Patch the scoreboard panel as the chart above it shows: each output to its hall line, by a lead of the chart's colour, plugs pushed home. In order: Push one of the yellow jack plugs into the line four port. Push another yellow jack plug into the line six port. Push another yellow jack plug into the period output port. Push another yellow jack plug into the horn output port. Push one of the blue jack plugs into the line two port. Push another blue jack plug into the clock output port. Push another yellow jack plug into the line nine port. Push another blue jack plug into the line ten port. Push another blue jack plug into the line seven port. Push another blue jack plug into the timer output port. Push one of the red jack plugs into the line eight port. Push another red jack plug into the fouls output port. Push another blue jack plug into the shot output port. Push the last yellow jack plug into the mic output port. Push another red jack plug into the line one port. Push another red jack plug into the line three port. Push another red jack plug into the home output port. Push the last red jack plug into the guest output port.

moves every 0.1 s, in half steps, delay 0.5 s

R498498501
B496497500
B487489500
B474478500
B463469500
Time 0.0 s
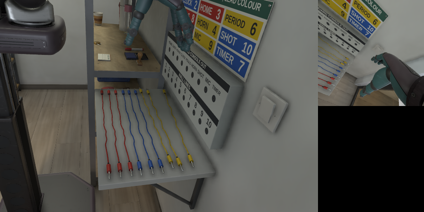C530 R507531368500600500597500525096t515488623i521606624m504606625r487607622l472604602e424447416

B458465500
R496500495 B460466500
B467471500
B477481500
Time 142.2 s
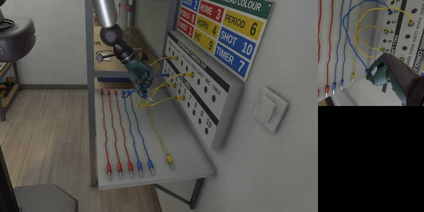C530 R502595439540574446548533581002t515534625i516557626m507545562r490543556l478542551e441461442

R539472605491454499500t501522492i502476490
R544480603493454498500t502526489i505473488
R552490594493454498500t502529487i506471486r500500501
R557500579494456496500t503532485i505467483
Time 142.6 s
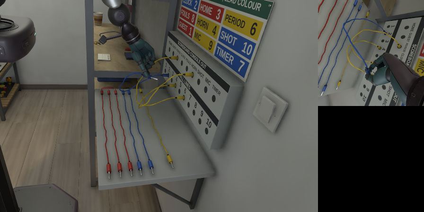C530 R505584458551572453524541588002t518534625i518558627m507545562r490543555l478542550e433456446

R556508555496462495500t503534484i506465481
R552514533499468496500i507465481
R544514513499478496500
R532512500499486498500
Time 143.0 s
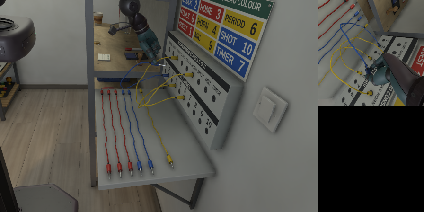C530 R513579476562570464500546589002t517535625i517558627m507545563r490543555l478542550e437459445

R519508495501492497500
Rt502527488i506471486m500500499r499500499
Rt500519493i503479492
Rt500517494i503482493
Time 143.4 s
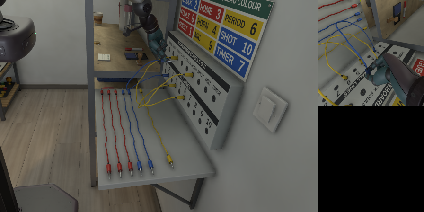C530 R523581487570568477481549585001t517535625i516558626m507545563r490543556l478542550e446466440

R497498499
Ri504481493
hold
hold
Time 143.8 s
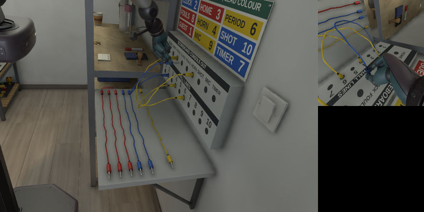C530 R526582486572567480478549584002t517535625i516558626m507545562r490543556l478542550e449468437

hold
hold
hold
hold
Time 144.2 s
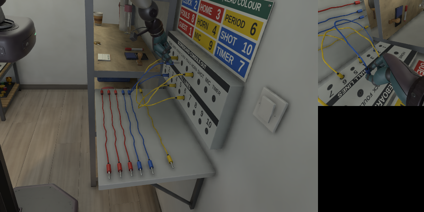C530 R526582486572567480478549584002t516535625i518558627m507545562r489543555l478542550e449468437

R503498501501504497500
R508498503502508493500t504517494i500480492m500500501
R516498507501510491500
R520498507502508493500
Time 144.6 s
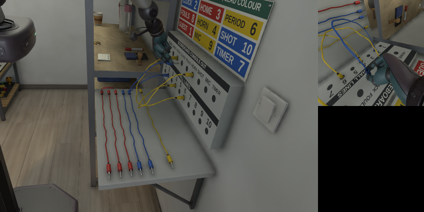C530 R526582486572567480478549584002t515535624i519558627m507545562r489543555l478542550e449468437

R524498506
R523498504i503481493
R524496501t501519493i504480492
R524496501t498522492i505476490
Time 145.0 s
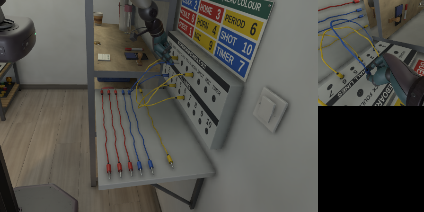C530 R527582487573565479481549585002t515535624i517558627m507545562r489543555l478542550e448468441

R522496500t495524491i505473488
R517496500t492526489i505469485
R513496499t490527488i507466483
Rt489529486i508463480
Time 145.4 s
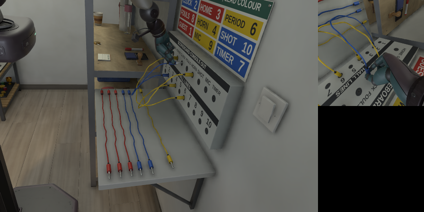C530 R531582488573564477484549586002t521535624i516558626m507545563r489543555l478542550e449470443

Rt487529486
Rt486528486
Rt485528486
hold
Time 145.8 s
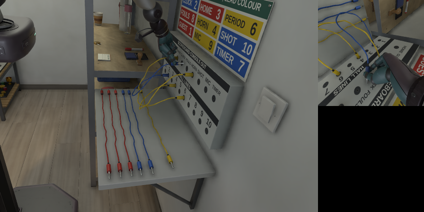C530 R534582489573564477485549586000t528538623i516558626m507545563r489543555l478542550e450471443

R499498496t483528486i507463479
R492498497
R487498494t482528486
R480498493
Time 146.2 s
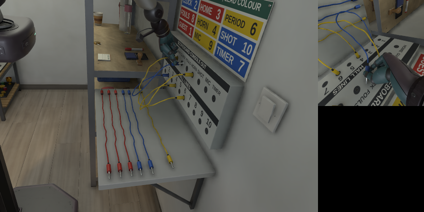C530 R534582489573564477485549586000t529539623i516558626m507545563r489543555l478542550e450472443

R476498492t481528485i507462478
R474496493
R476496492
R476498494
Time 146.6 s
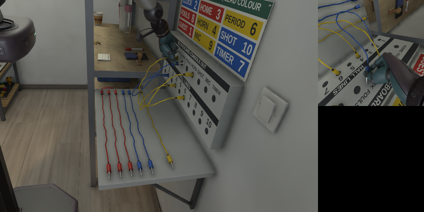C530 R534582488573564477485549586000t528539623i516558626m507545563r489543555l478542550e450471443

R478500494t511526488i505474485
R478500494t512509497i500502503
R484498493t508482511i495527517m499497512r501497511l501497509
R490498495t506482510i495525515
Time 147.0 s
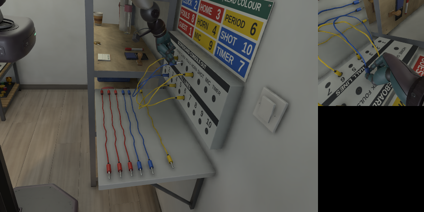C530 R529582487573564477485549586001t513536624i516557626m507545563r489543555l478542550e448469443

Rt505483508m500498509
Rt506491504
Rt506491504l500500501
Rt506491504
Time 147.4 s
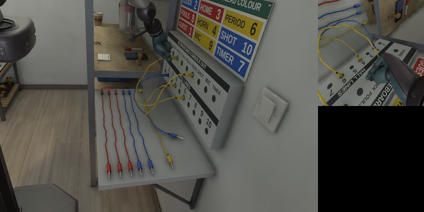C530 R526582487574564477485549586000t510558615i522527612m507546563r489543556l478542550e446467443

Rt506491503i499512504
Rt506492503i499511504
hold
Ri500509503
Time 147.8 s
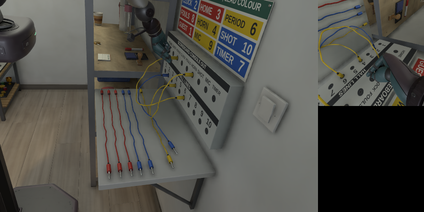C530 R526582487573564477485549586000t508550621i519539621m506543574r490540566l479539559e446467443

Rt505494502
hold
Ri500509503
Rt505496502i501508503r500500499
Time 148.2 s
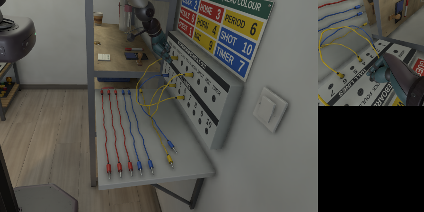C530 R526582487573564477485549586000t508547622i519541622m506543574r490540566l479539560e446467443

Rl500500499
Rt504496502m500500499
hold
hold
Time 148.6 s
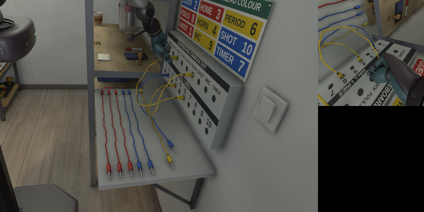C530 R526582487573564477485549586000t508546622i519542622m506543574r490540566l479539560e446467443

hold
Rm500500501
Rt503495501
hold
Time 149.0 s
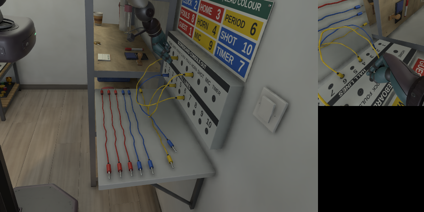C530 R526582487573564477485549586000t508546622i520543623m506543573r490540565l479539559e446467443

Rt502496501i501507502
Rt503498501i502505502m500500499r500500499
Rm500500498r500501498l500501499
Rm500500497l500501498
Rt502498501
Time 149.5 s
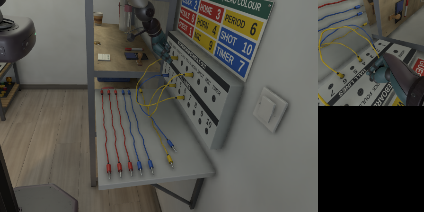C530 R526582487573564477485549586000t508545621i520543623m506543574r490540565l479539559e446467443

Rr500500499
hold
hold
hold
hold
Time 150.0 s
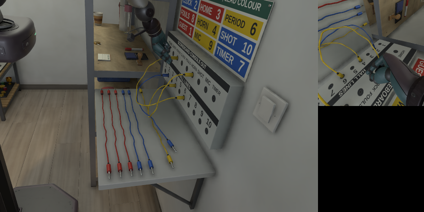C530 R526582487573564477485549586000t509545622i521546624m506543571r491541563l478540557e446467443

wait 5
Ri500502501
Rt502499501
hold
Rt502500500i501500500m500500499
R492498497t502498501i500502501
R483498494t502491501i499509502m500500502r500500501l501500501
R469496491t502484502i498517502m500500504r500500502l500500502
R456490491t502484501i498519501
R446488487500502500500t501489501i498513500r499500502
R436488480499504503500t501495500
R432494464500510504500i498502500l501499501
R429502446498518505500t502499500
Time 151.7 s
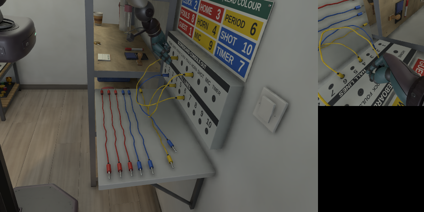C530 R524582486573564477485549586000t510541623i521550626m506543571r491541563l479540557e445466443

R436516424498526507500i498500499
R445528408497534510500t501500501
R457540396500540511500t501500501
R468548390500544511500i499500500
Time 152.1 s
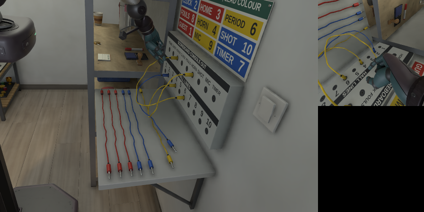C530 R515580484573564476485549586012t512528624i519566626m506543574r490541566l478540559e439460444

R476558389501546508500t501500500
R482568393503548507500i499500500
R483580397504548505500
R486590403507548502500
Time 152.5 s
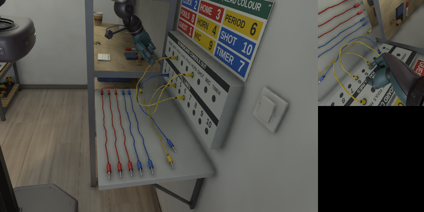C530 R505583472565567465496549587013t514527624i517566625m506543574r490540566l479539560e434457447

R485600407507546497500e571574496
R487606411510544494500e578584485
R489610416512544491500e582596474
R491610422515542488500e580604469
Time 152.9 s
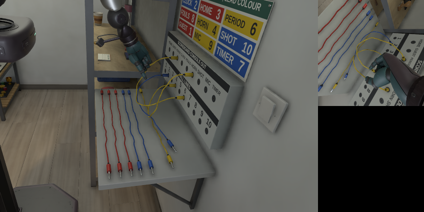C530 R500595451548571449520548585013t515527624i515566626m507543574r490540566l479539560e439462449

R500606434515540483500e572606465
R513596446514536482500
R536576465516534481500
R558556484515530479500
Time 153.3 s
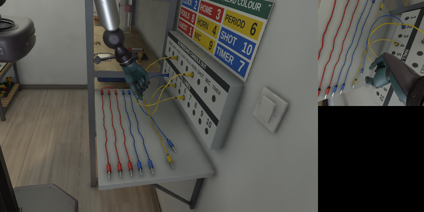C530 R498611438536573442540544580013t515527624i515566626m507543574r490540566l479539560e452475448

R579538499515526477500
R591528512513524478500
R599522517513522478500
R600520521513522478500
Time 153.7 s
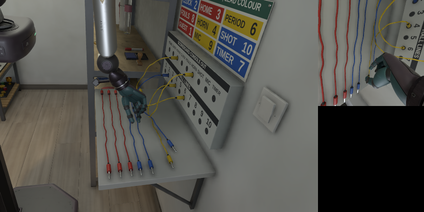C530 R498628427529575441562533572013t515527624i515566626m507543574r490540566l479539560e463493442

R595518519513520478500e511552502
R586516518512518480500
R570512514509516484500
R550508508506512487500
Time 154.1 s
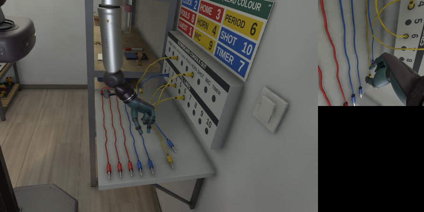C530 R512635427529576442576519563013t515527624i515566626m507543574r490540566l479539560e466503442

R530504505
R513500501502502495500
R504498500
hold
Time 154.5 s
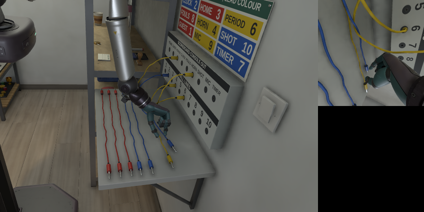C530 R528639430531577444584505554013t515527624i515566626m507543574r490540566l479539560e468511443

hold
hold
R499500498500502500500
R504510494500510500500
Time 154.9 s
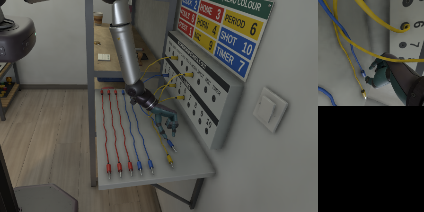C530 R533640431532576444586500550013t515527624i515566626m507543574r490540566l479539560e468514443

R509522490500516500500
R510532487500518500500
R508536488500516500500
R505532490
R502524493
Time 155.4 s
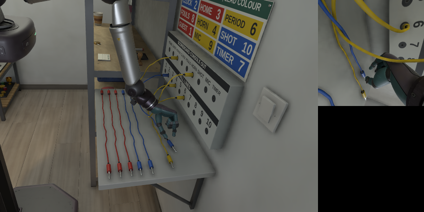C530 R534640431532576444587500549013t515527624i515566626m507543574r490540566l479539560e468514444

hold
hold
R499500498
hold
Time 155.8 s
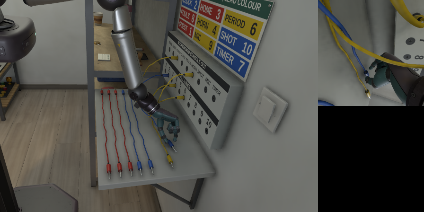C530 R535646429526576441591500541013t515527624i515566626m507543574r490540566l479539560e468521447

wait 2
Rt500505500i500495500
R499502498
Rt500505500i500495500
R497502497t501504500i501494500
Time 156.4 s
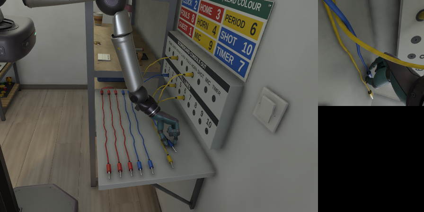C530 R535647429526576441591500541013t515527624i515566625m507543574r490540566l479539560e468523446

Rt501504500i501494500
Rt500504500i501493500
Rt500505498i501491497
Rt502517494i504480492m500500498r500500498l500501498
Rt503529487i506469484m500500497r500500497l501500497
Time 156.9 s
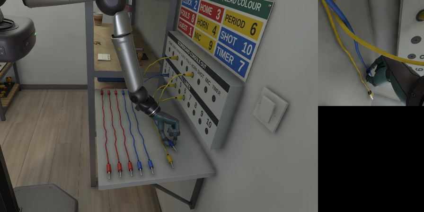C530 R536647429526576441591500541005t515532624i515562626m507543574r490540566l479539560e468523447

Rt504532485i507468483m500500497l501500497
Rt504532485i506467483m500500497r500500497l501500497
Rm500500497r500500497
Rm500500497l500500498
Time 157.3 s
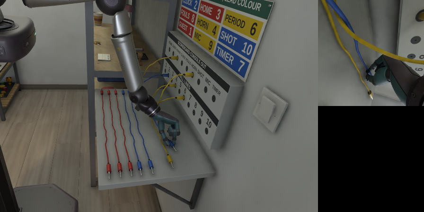C530 R536647429527576441591500541002t515534624i516559626m507543573r490540565l479539559e468523446

Rm500500497r500500497l500500498
hold
Rm500500497r500501497l500501498
R493496498
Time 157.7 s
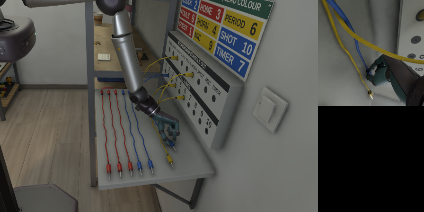C530 R536647429527576441591500541001t515535624i516558626m507544570r490540562l479539555e468523446

R488484496503500501500m500500497r500501498l500501498
R474468493503498503500
R457452489505494502500t504525490i505474488m500501498r500501498l500501499
R433448483507490506500t502517494i503482493m500501498l500501499
R410448479509486507500t502514495i503484494r500501499e500418444
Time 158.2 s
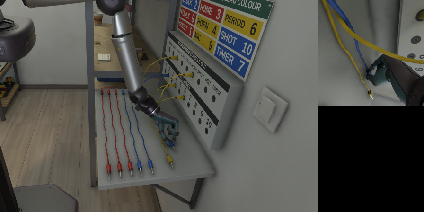C530 R535647429526576441591500541001t515535624i516558626m507544566r490541558l478540553e468523446

R391448480508480510500t502518493i503481492r500502499e497420432
R379450481508474510500t503522492i504477491
R373450483506468510500t503525490i505474488
R369450483506466510500t504528488i506472486
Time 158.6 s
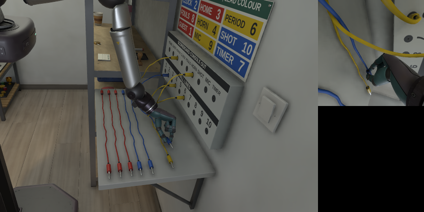C530 R529641427527578443590500543002t515535624i516559626m507545563r490542556l478541551e468514443

R370450486504464511500t504530486i505469484
R372448492503464512500t504532485i506468483
R387446508500462511500
R401440528497460510500i506468483e470434490
